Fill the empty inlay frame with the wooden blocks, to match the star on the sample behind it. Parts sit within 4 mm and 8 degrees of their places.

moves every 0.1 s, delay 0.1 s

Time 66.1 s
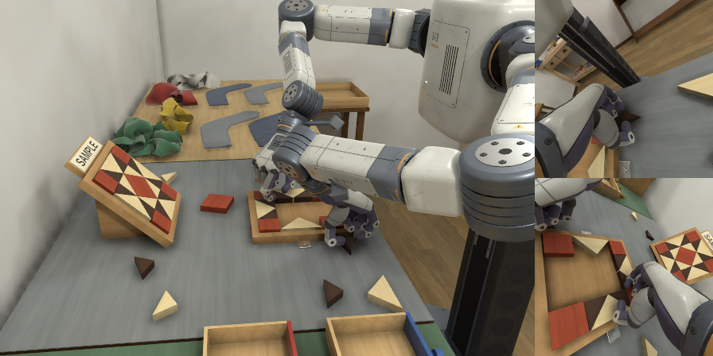C525 R505614465499600500437500422018t517524607i518569608m506544566r490541559l479541553e519531560 L538618424500600500408500462013t517474606i517434608m506456574r490460566l479461560e567556360

Rt499500499m500500506r500499505l500500503 Lt500496498i501505497m500500497r500500497l501500497
Rm500500506l500500503
R500496501r500500502l500500503 L500496500t500494498i501507497m500500497r500500497
R500487502501501500500r500500502 L500487500m500500497r500500497l501500498
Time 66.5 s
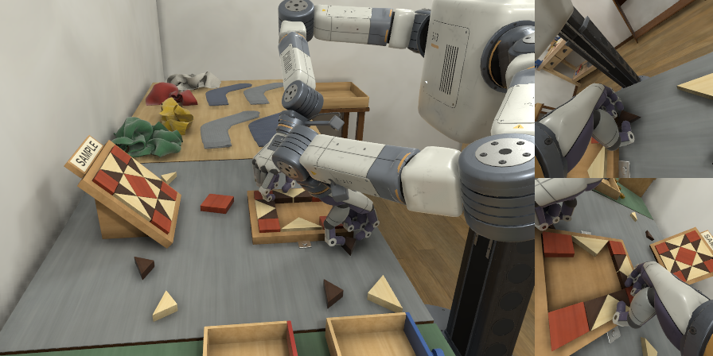C525 R505614465499600500437500422019t517523606i517570608m506544573r490541564l478540557e519531560 L538617424500600500408500462013t517473606i518434607m506456571r490460563l479461557e567556360

R497482509501510500500m500500501 L500473501m500500497l501500498
R492482522500524500500r500500502l500500501 L499458502m500500497r500500497l500500498e497482498
R488488534500536500500m500500501 L491456510499492499500m500500497r500500497l500500498
R485494541500542500500 L478463524499479499500
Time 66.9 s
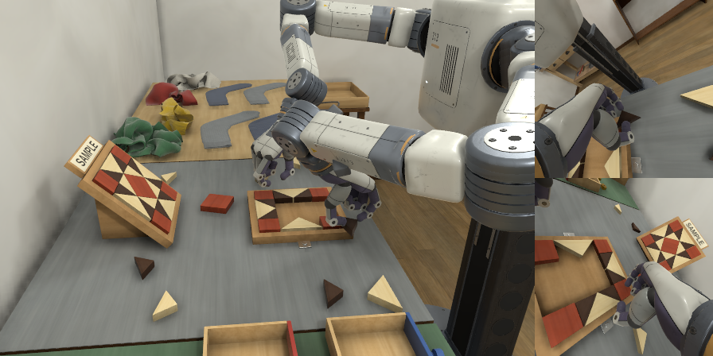C525 R503607471499600501421500438019t516523606i517570608m506544573r490540565l478540558e520528563 L538604425500600500408500461013t517473607i517434607m506456568r490460560l479461555e567552359

R485500541500543500500l501499501 L469482534500471499500i501507498m500500497r500499497l500499498
R485501539500541500500 L467503535500470500500
R488503534501536500500 L475520527500476500500
R491507528501529500500 L487529515500486500500m500499498r499499499l500499499e495509506
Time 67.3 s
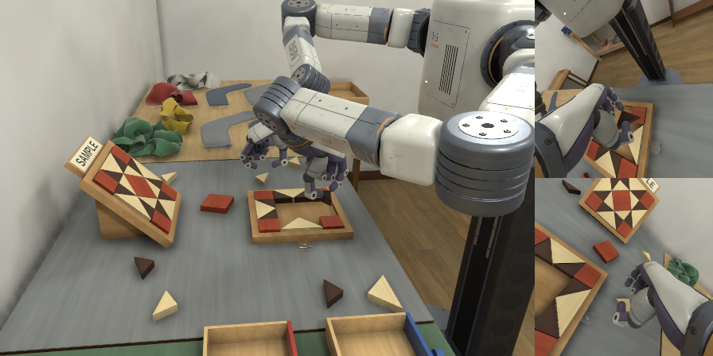C525 R496607489500600500400500499019t516523606i517570608m506544574r490540566l479539559e521531569 L525601439501600499432500426013t517473607i517434608m506456564r490459557l479460552e559551365

R494510519501520500500 L495528505
R496512510501511500500 L499521501501499501500
R499510503501504500500 L500512500r500498499l500499499
hold
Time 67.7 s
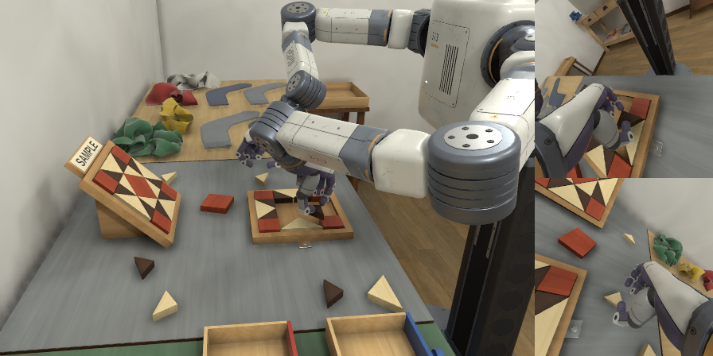C525 R495611495500600501402500519019t516523606i517570608m506544574r490540566l479539559e521535568 L523610440501600500436500423013t517473607i517434608m506455563r490458556l478459552e559554366

R500501500500500500500 L500501500
hold
hold
hold
R500503500500501500500 L499501501499498501500
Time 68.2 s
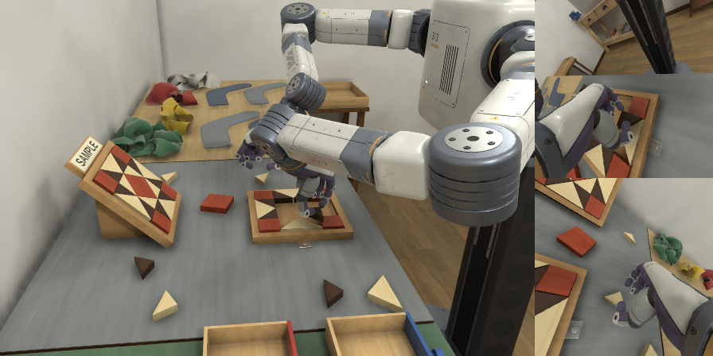C525 R495612495500600501402500519019t516523606i517570608m506544574r490540566l479539559e521535568 L523610441501600500436500423013t517473607i517434608m506455563r490457556l478458551e559554366

R500506500 L498502502499497501500
R500509501 L498503502
R500511501499500499500 L499505501500499500500
R500510500 L500507500500499500500
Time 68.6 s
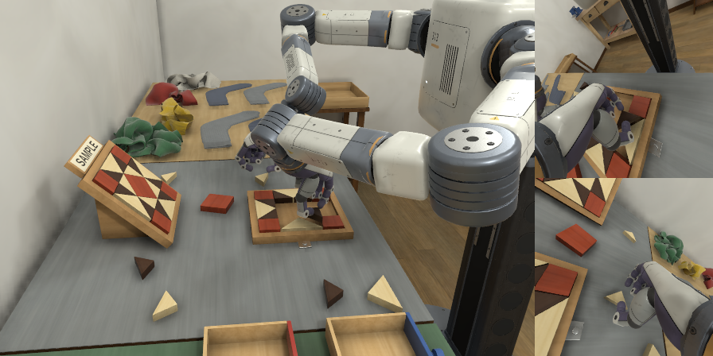C525 R495614495500600501402500520019t516523606i517570608m506544574r490540566l479539559e521537568 L523611441500600499438499422013t517473607i517434608m506455563r490457556l478458551e559555366

R500508500e499500496 L500508500
R501505499e499499496 L500507499
R500503500e500502500 L501505499
Re500501499 L501503498
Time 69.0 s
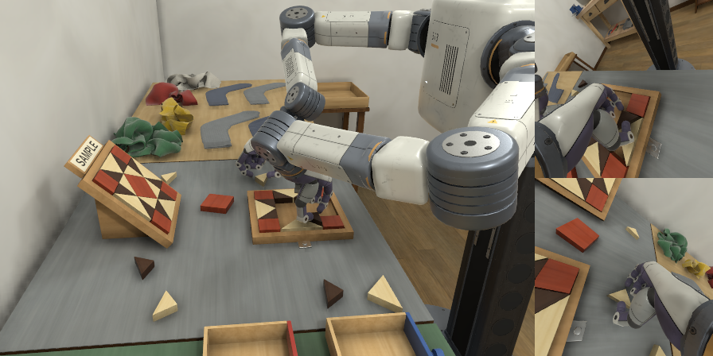C525 R495617495501600500402501520019t516523606i517570608m506544574r490540566l479539559e521537567 L523614441500600499439499421013t517473607i517434608m506455563r490457556l478458551e559556366

L502502498
L501500498
L501500499
hold
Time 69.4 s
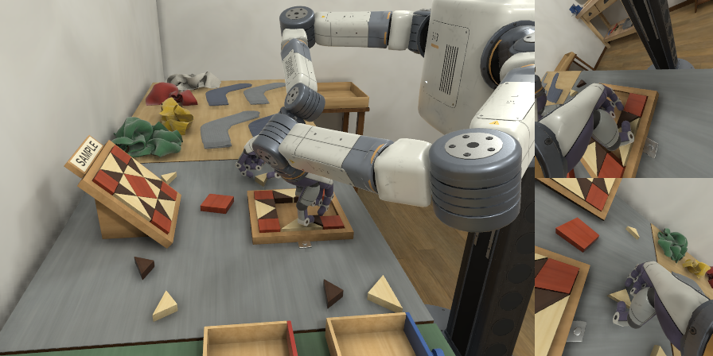C525 R495618495501600500402501520019t516523606i517570608m506544574r490540566l479539559e521537567 L523614440500600499439499421013t517473607i517434608m506455563r490457556l478458551e560556365

hold
hold
Rt501505500i501495500 Lt500497499i500504499
Lt501500500i500501500
R500500499i501495500 Lt500502500i500498500
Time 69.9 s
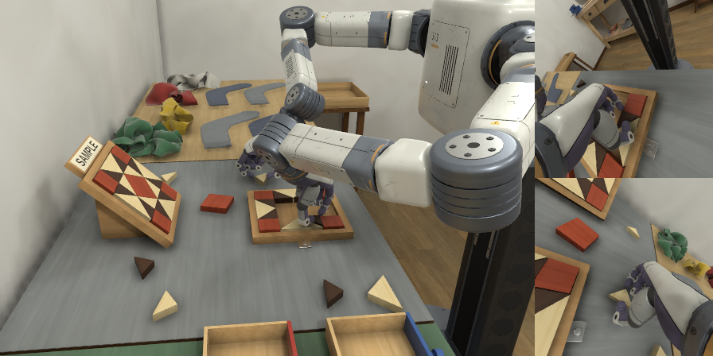C525 R495618495501600500402501520014t517526606i518567608m506544574r490540566l479539559e521537567 L523614440500600499439499421013t517473607i517434608m506455563r490457556l478458551e560556365

Rt500502500i500495500 Lt499505500i499495500
Rt500498500i500498499 Lt499509500i499488499m500501503r500501502l500501501
Rt500501499i500496498m500500499r500500498l500500499 Lt498509500m500501506r500503504l501502505
Rt500504498i501495497m500500497r500500497l500500497 Lt499505500r500501505l500501503
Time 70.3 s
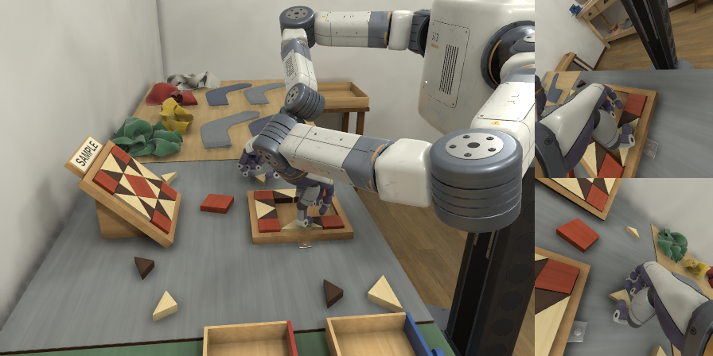C525 R495617495501600500402501520014t517525607i518565608m506544574r490540566l479539559e521537567 L523614440500600499439499421023t516480607i516427608m506456564r490457557l478459551e560556365

Rt501506498 Lt500502500i500498500m500500506r500501503l501501506
R500496500t500507498i501493498m500500497r500500497 L500495499m500500506r500500502l500501504
R500488500i501492497m500500497r500500497l501501498 L500487498r500500502
R502479493500503501500m500500497l501501498 L505481488500505500500m500500503r500500502l500501502
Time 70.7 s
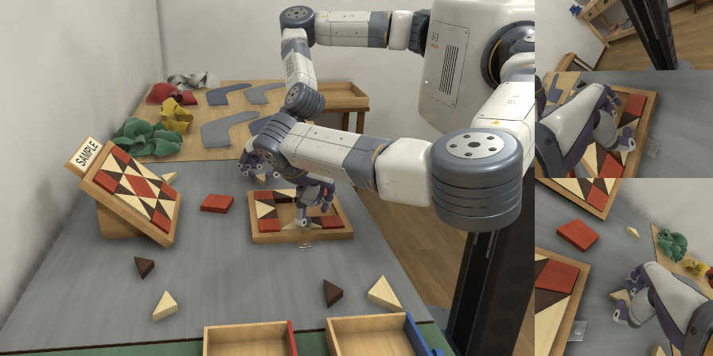C525 R495616495501600500402501520013t517526607i518565608m506544570r490540562l479539556e521537567 L523613440500600499439499421029t516483607i516422608m506457572r490459561l478460558e560556365

R506473480500508501500m500500497r500500497l501501498 L512480471500513500500r500500502
R512477464501514500500t501506497m500500497l500500498 L518485454500519500500r500500502l501500501
R515487451501519500500m500500497r500501497l500500498 L522493443500523500500r500500502e526488480
R517497446500520500500 L523499440500525500500r500500502e529488480
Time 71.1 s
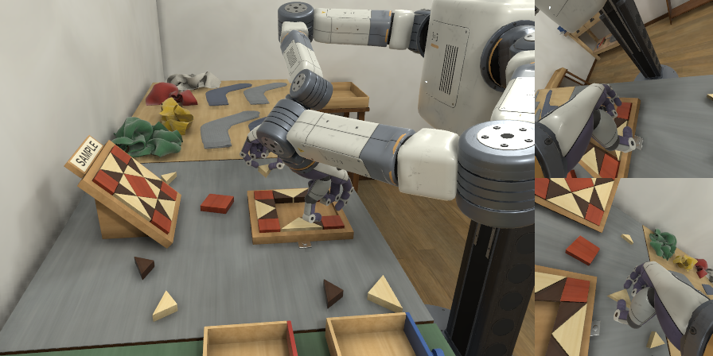C525 R499607482500600500407500538013t517526607i517565608m506544566r490540559l479540553e517534552 L530606423499600499421499438029t516483607i516422608m506457574r490459564l479461559e568551358

R516500449500520500500t500506497m500500497r500501498l500501498 L524500439500526499500e528490483
R514502458501517500500 L523501442500525499500r500501501e528492485
R512504465500514500500m500501498r499501498e506517455 L522501444499524499500e528491486
R508506476500509500500e506520470 L519504452499521499500
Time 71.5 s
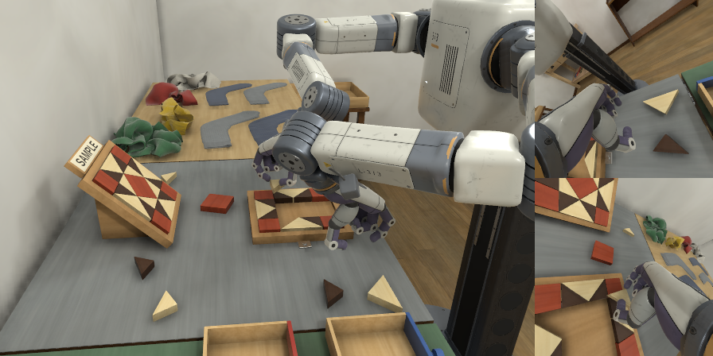C525 R504607465500600501418500558013t517526607i517565608m506544563r490541557l479541552e517538532 L538606402499600501406499466029t516483607i516422608m506457574r490460565l479461559e578548353

R504508486500505500500e504518486 L516509462499517499500
R501507495e502511495 L510513476499511499500
Re501506499 L505513488
L501509496
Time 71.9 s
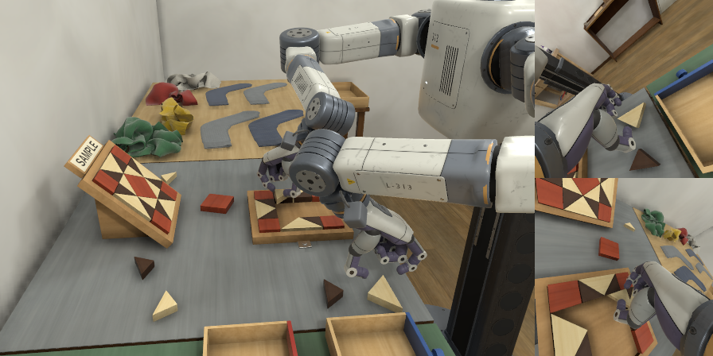C525 R506610459500600501423500563014t517526607i517565608m506545563r490542556l478541551e519545524 L544610388500600500401500487029t516483607i516422608m506457574r490460566l479461559e586546349

L500505499
L500502500500501500500
R500500500500501500500
hold
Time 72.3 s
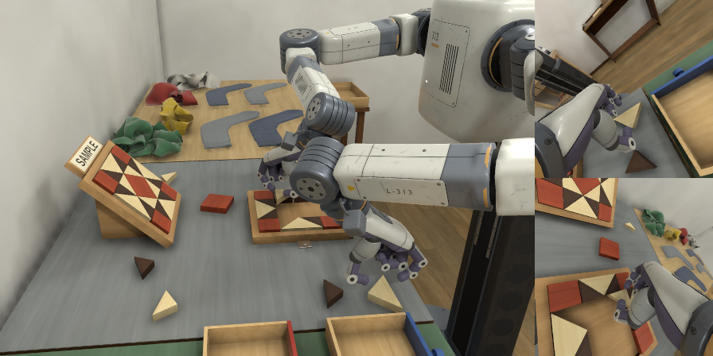C525 R506610459500600501423500564014t517526607i517565608m506545563r490542556l478541551e519546524 L544612387500600500401500487029t516483607i516422608m506457574r490460566l479461559e586546349

hold
R500501500 L500503500
R500502500499501499500e500508504 L500506501
R500504500499501498500e501513503 L500509501
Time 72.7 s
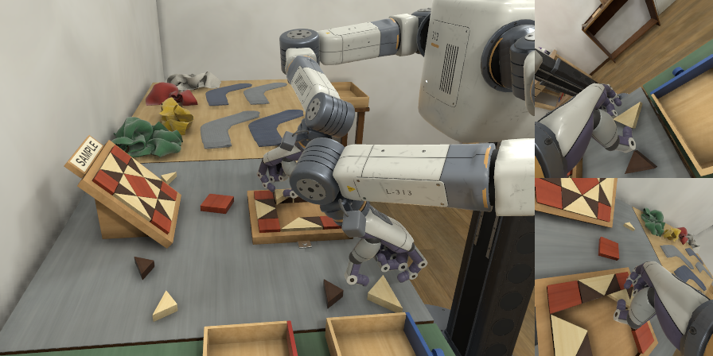C525 R506610459500600500423500564014t517526607i517565608m506545563r490542556l478541551e519546524 L544612387500600500401500487029t516483607i516422608m506457574r490460566l479461559e586546349

R500505501e501513504 L499511501
R500506501e501508502 L499510500
R500507500e501505500 L500508500
R500507500e501504499 L501505500
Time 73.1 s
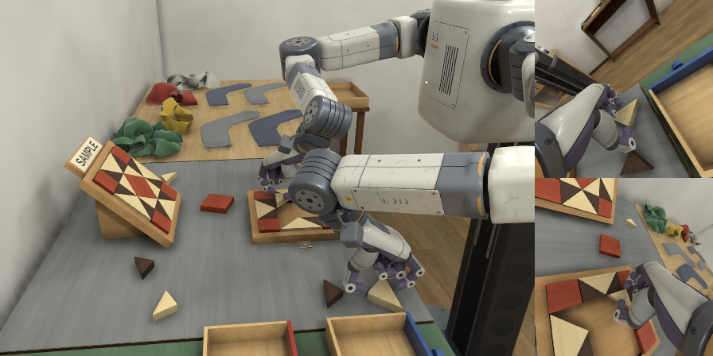C525 R506612460502600500424502564014t517526607i517565608m506545563r490542556l478541551e520551525 L544617387500600500401500487029t516483607i516422608m506457574r490460566l479461559e585548350

R499506500
R499504501 L500501500
R499501501
hold
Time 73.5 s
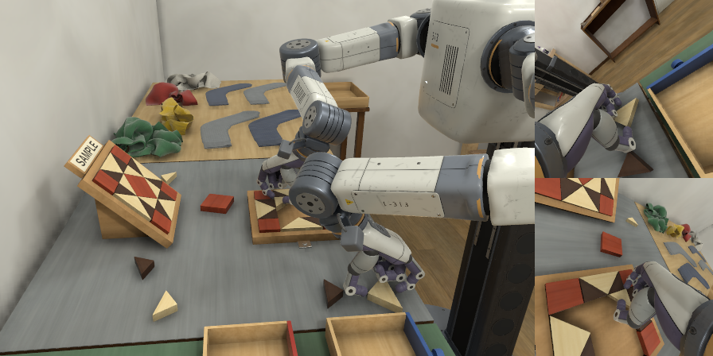C525 R506614460502600500424502565014t517526607i517565608m506545563r490542556l478541551e520552525 L544618388500600500401500487029t516483607i516422608m506457574r490460566l479461559e585548350

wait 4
Rt500503498i501496499 Lt501494500i500505500
Rt500499500i500499500
Rt500498500i500502500 Li500505500
Rt499495500i499504499 Li501505500
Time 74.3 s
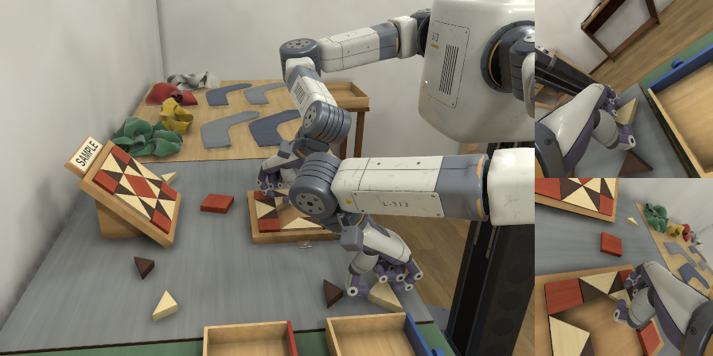C525 R506614460502600500424502564014t517526607i517565608m506545563r490542556l478541551e520552525 L544618388500600500401500487021t517478607i516427608m506457574r490460566l479461559e585548350

Ri499506500m500500501r500500501l500500501 Lt499503500i500501500
Rt500498500m500499505r500499504 Lt499501499i500503499m500500499
Ri500502500m500500506l500498505 Lt500497498i501504498m500500497r500500497l500500498
Rt500501499m500500506r500499507l500499503 Lt501494498i501506498l501500497
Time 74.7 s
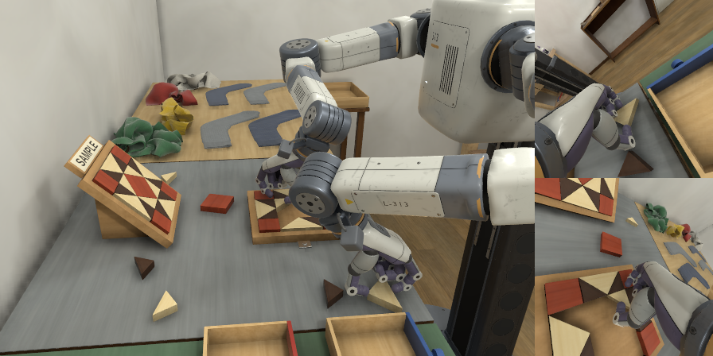C525 R506614460502600500424502564020t517522607i517571608m506544567r490541559l478541553e520552525 L544618388500600500401500487022t516480606i517429607m506456573r490460565l479461559e585548350

Rm500500505 Lm500500497r500500497
Rm500499505r500500504l501500502 Lt500494499i501507498m500500497r500500497l501499497
R500495501r500500502 L500496500m500500497r500500497
R500486502500501500500r500500502 L500487500m500500497l500500498
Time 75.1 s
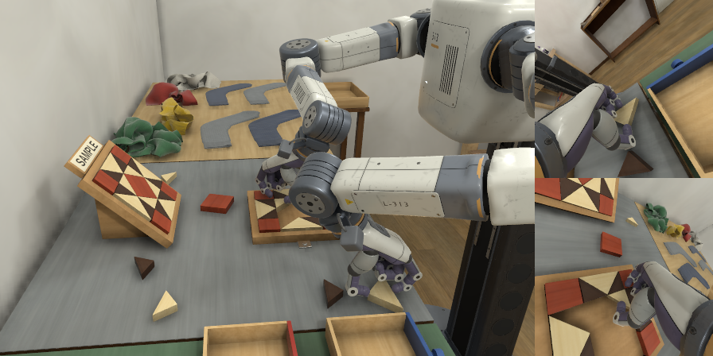C525 R506614460502600500424502564020t517523606i517571608m506544572r490541564l478540556e520552525 L544617388500600500401500487022t517479607i517428608m506456570r490460562l479460556e585548350

R504480511500511500500m500500501l500500502 L498477508i501507498m500500497r500500497l500500498
R512480526500526500500e496483508 L496470523
R519487539500538500500l500500502e495475511 L491474540500501500500m500500497r500499497l500499498
R521493546501544500500e495474516 L488486553500501500500
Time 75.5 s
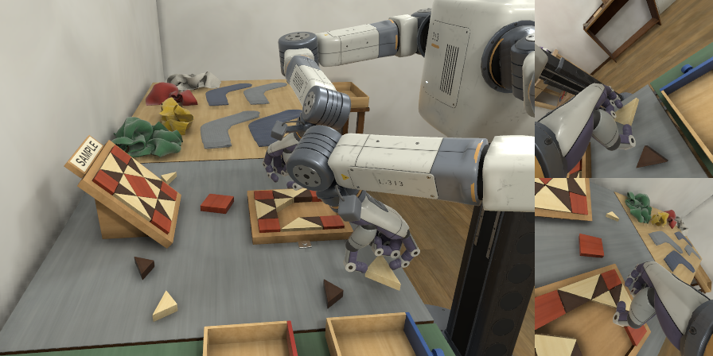C525 R510606469501600499448502585019t517523606i517571608m506544574r490540566l478540558e518545528 L542607396500600500401500488022t517479607i517429608m506456566r490460558l479460553e581546351

R522498549501548500500e495473524 L486496561
R522500549501548499500 L487500562t499493498m500499498r499499499l500499499
R523500549501549499500 L487500563500501500500
R524500550501548499500e501462538 L487499563e456507536
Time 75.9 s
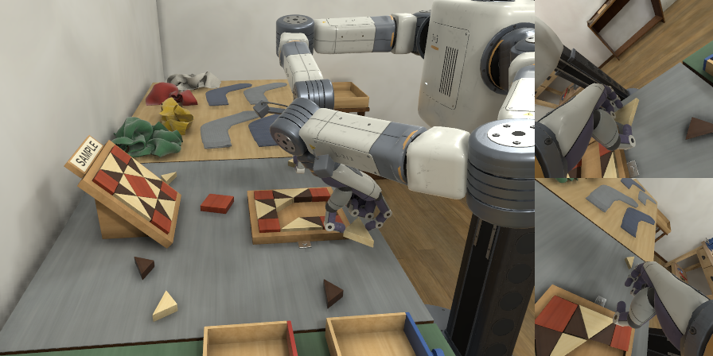C525 R518606487500600499505501600019t517523606i517571608m506544574r490540566l478540559e517539537 L538606419500600500401500489022t517479607i517429608m506456564r490459557l478459552e567550359

R523501549501548499500e504446539 L487500561r500498499e459506538
R521498546501546499500e508468548 L488500556e464506539
R520504540500540498500e509498553 L490503549501501500500e470507536
R515509533500532499500e510509546 L491506541
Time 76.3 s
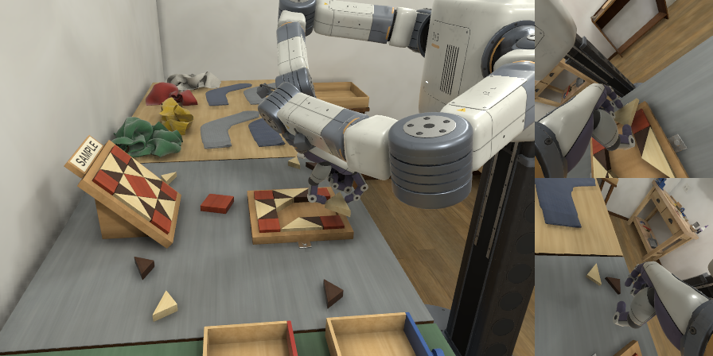C525 R529606508500600500570501571019t517523606i517571608m506544574r490540566l478540559e519527561 L532606446500600499401500490022t516479607i517429608m506455563r490457556l478458551e547554379

R511513523501523499500e509515536 L494509528
R506513511500511499500 L497510513
R502510502500504500500 L499508504
R500504499
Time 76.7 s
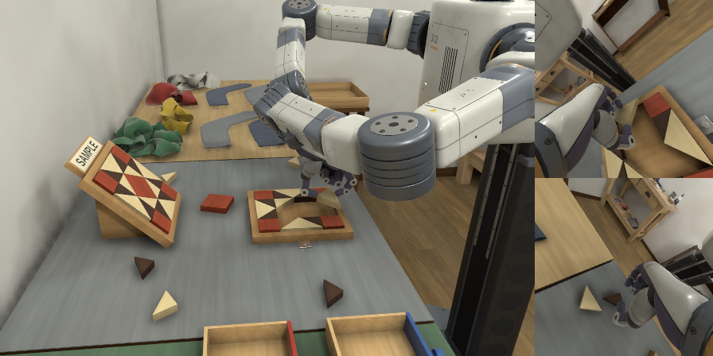C525 R532611514500600500584500555019t517523606i517571608m506544574r490540566l478540559e522531570 L530609454500600500400500490022t516479607i517429608m506455563r490457556l478458551e543557385

R500502500
hold
hold
hold
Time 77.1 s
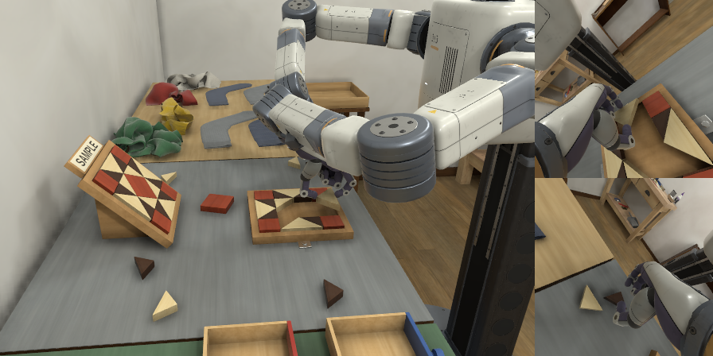C525 R532612514500600500584500555019t517523606i517571608m506544574r490540566l478540559e522532570 L530610454500600500400500490022t516479607i517429608m506455563r490457556l478458551e543557385

hold
R501503500 L500502500499500501500
R501506500 L500503501497501501500
R501510500 L500504501
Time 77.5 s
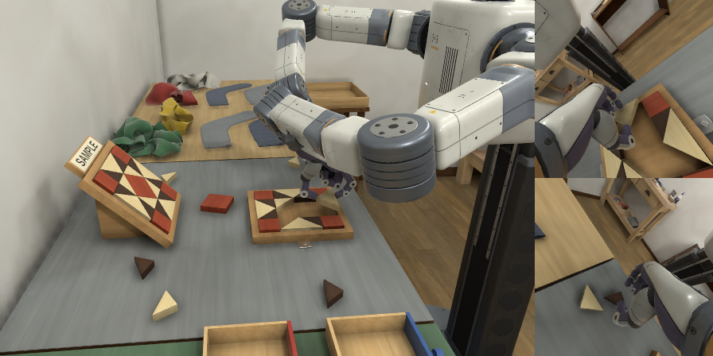C525 R532613514500600500584500555019t517523606i517571608m506544574r490540566l478540559e522532570 L530610454499600498400499491022t516479607i517429608m506455563r490457556l478458551e542557386

R501512499 L500505501498500500500
R501511499 L500508500
R500508500 L500510500
R500505500 L500509500
